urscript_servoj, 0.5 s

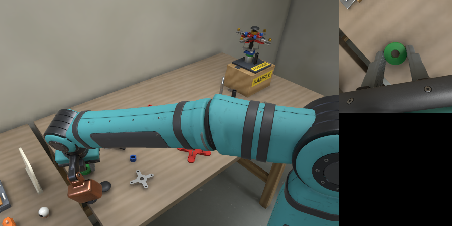R joints -26 -5 116 -20 60 -115, 592 191 873, 29 -18 -94, -50 -86 1, 34. Camera 0 378 1499, 60 -54 -59, -66 -76 2
servoj([-0.4598, -0.0952, 2.0266, -0.3431, 1.0423, -2.0073])
rq_move(175)

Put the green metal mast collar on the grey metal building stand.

servoj([-0.4008, -0.1397, 1.8938, -0.3363, 1.2516, -1.9169])
rq_move(198)
